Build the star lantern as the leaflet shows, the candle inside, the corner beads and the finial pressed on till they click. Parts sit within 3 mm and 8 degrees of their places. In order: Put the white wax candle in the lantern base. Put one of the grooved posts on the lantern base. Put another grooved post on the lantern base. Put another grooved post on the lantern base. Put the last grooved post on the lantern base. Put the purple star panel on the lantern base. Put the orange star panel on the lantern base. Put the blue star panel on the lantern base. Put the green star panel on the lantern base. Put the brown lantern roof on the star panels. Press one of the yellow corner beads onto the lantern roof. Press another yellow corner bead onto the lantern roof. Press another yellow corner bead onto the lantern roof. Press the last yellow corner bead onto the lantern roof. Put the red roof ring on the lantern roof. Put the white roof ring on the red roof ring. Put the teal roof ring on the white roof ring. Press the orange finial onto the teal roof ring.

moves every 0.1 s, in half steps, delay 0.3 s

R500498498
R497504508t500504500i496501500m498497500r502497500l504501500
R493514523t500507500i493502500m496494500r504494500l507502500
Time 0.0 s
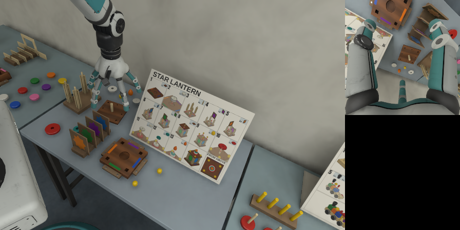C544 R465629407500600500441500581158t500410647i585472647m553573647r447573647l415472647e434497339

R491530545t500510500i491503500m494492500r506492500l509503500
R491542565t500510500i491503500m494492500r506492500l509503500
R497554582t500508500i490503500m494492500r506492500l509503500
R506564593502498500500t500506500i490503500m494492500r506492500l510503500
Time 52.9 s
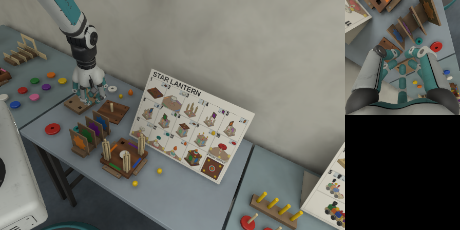C544 R442643416499600502414498551029t500477646i521493646m513518645r487518646l479493645e429501349

R445500615500504500500
R445500613502504500500
R451504601
R457508584502502500500
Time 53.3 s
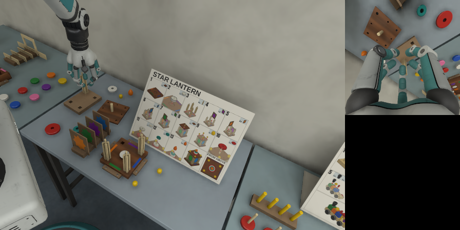C544 R431643438500600500416500554033t500476647i523492647m514520646r486520646l477493647e423512363

R472514557
R482518534
R493512513
hold
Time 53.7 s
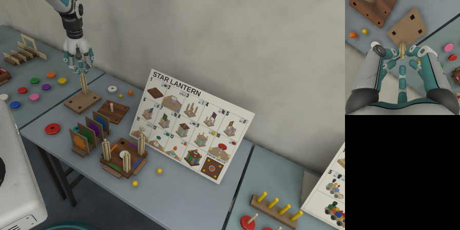C544 R419645462500600500417500556033t500475647i523492647m514520647r486520646l477493647e418526375

hold
hold
R500512498500498500500
R500526498
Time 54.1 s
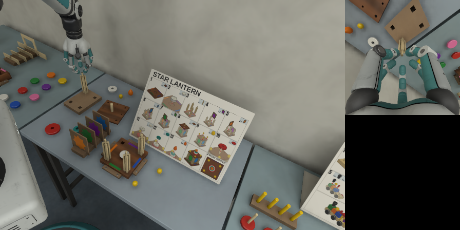C544 R417648465500600500417500556034t500475647i523492647m514520647r486520646l477493647e417531378

R500534496500498500500
R500532496500498500500
R498528496
R498524496t500502500i498501500m499499500r501499500l502500500
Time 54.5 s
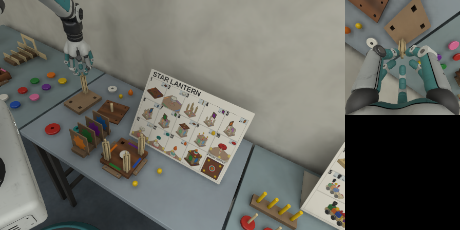C544 R417652465500600500416500555034t500475647i523492647m514520647r486520646l477493647e417533379

R500516496t500503499i496502499m498497499r502497499l504501499
R500508496t500510495i486505493m491488493r508488493l514504493
R500502498t500501500i499500500m499499500r501499500l501500500
R498500498t500504498i494502497m497495497r503495497l506502497
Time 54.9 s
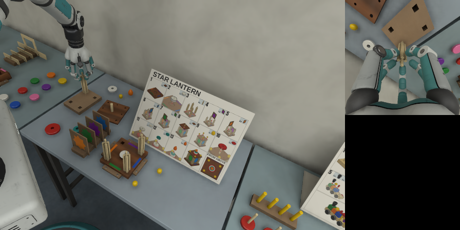C544 R417657465500600500416500554033t500475647i523492647m514520647r486520646l477493647e417536381

Rt500508496i488504493m494491494r507491494l512504493
Rt500514493i481506488m489484489r511485489l519506488
Rt500523485i469510475m483476477r518475477l530510476
Rt500531475i462511461m479469465r520469465l538510462
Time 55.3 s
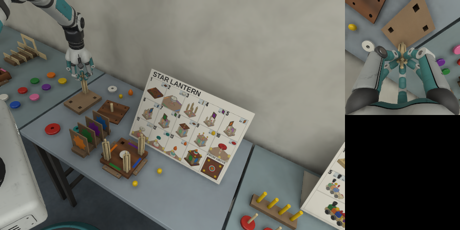C544 R417659465500600500416500554018t500482644i516495644m510513643r490514643l484495644e417537381

Rl538509462
Ri462510462r518469466
Rm481469465
Rl538508462
